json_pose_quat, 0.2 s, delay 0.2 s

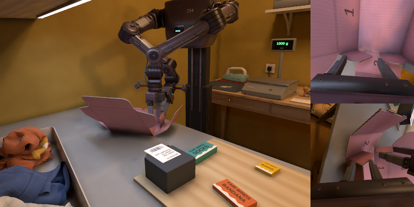R 402 -7 75, 70 10 -71, 70 14 70, 34. L 527 16 91, 11 2 -99, -98 -15 -11, 81. Base. Camera 1333 521 442, -81 -50 -29, -52 86 -4
{"right": {"position": [0.402, -0.007, 0.075], "rotation": [0.255, 0.593, 0.710, 0.280], "gripper": 0.034}, "left": {"position": [0.527, 0.016, 0.091], "rotation": [0.043, -0.756, 0.652, -0.037], "gripper": 0.081}, "base": [0.000, 0.000, 0.000]}

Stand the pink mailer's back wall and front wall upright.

{"right": {"position": [0.405, -0.007, 0.075], "rotation": [0.258, 0.592, 0.709, 0.283]}, "left": {"position": [0.497, 0.012, 0.086], "rotation": [0.001, -0.759, 0.652, -0.001], "gripper": 0.066}}
